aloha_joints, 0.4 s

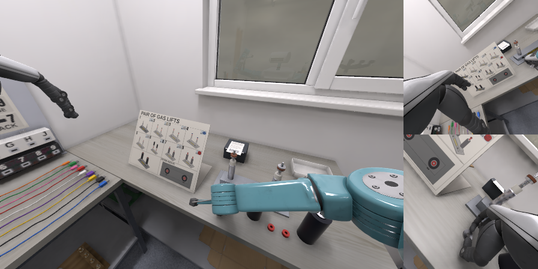R joints 103 7 -111 95 -133 76 -73, 553 13 -2, 0 0 -100, 100 -10 0, 9, tips 18 29 107, 19 62 109, 6 44 62. L joints 156 79 -81 118 104 -109 41, 380 364 398, 0 0 -100, -100 0 0, 96, tips 15 12 123, 21 -106 124, 4 -106 125. Torso joints 172. Base. Head 12 29. Camera 218 19 501, 86 18 -48, 21 -98 0
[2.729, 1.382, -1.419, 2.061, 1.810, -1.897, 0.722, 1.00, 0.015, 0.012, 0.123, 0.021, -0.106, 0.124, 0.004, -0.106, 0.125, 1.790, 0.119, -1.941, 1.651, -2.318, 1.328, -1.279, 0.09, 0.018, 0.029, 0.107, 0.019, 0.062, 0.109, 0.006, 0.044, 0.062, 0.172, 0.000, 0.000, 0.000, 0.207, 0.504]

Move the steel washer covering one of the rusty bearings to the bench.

[2.729, 1.381, -1.419, 2.060, 1.810, -1.897, 0.722, 1.00, 0.015, 0.012, 0.123, 0.021, -0.106, 0.124, 0.004, -0.106, 0.125, 1.786, 0.118, -1.944, 1.647, -2.320, 1.325, -1.279, 0.10, 0.018, 0.028, 0.107, 0.019, 0.064, 0.109, 0.006, 0.045, 0.062, 0.172, 0.000, 0.000, 0.000, 0.207, 0.504]
